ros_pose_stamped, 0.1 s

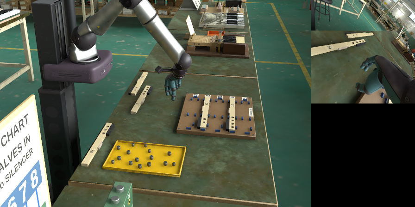R 458 45 878, 0 0 -100, -44 90 0, 46, tips 15 16 124, 24 77 125, 7 77 125, -10 40 66, -21 39 60. Base. Camera 697 -1621 1621, -17 89 -42, 98 18 0
pose: {position: {x: 0.4584, y: 0.0454, z: 0.8776}, orientation: {x: -0.225, y: 0.974, z: 0.000, w: 0.002}}
gripper: {position: 0.0459}
thumb: {thumb_x: 0.0152, thumb_y: 0.0161, thumb_z: 0.1244}
index: {index_x: 0.0240, index_y: 0.0770, index_z: 0.1255}
middle: {middle_x: 0.0065, middle_y: 0.0771, middle_z: 0.1251}
ring: {ring_x: -0.0099, ring_y: 0.0400, ring_z: 0.0662}
little: {little_x: -0.0211, little_y: 0.0391, little_z: 0.0597}
base: {forward: 0.0000, left: 0.0000, turn_left: 0.000}

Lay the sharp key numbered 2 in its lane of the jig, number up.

pose: {position: {x: 0.4104, y: 0.0569, z: 0.8781}, orientation: {x: -0.387, y: 0.922, z: 0.000, w: 0.001}}
gripper: {position: 0.0464}
thumb: {thumb_x: 0.0153, thumb_y: 0.0159, thumb_z: 0.1244}
index: {index_x: 0.0238, index_y: 0.0778, index_z: 0.1255}
middle: {middle_x: 0.0065, middle_y: 0.0779, middle_z: 0.1252}
ring: {ring_x: -0.0099, ring_y: 0.0400, ring_z: 0.0657}
little: {little_x: -0.0216, little_y: 0.0392, little_z: 0.0592}
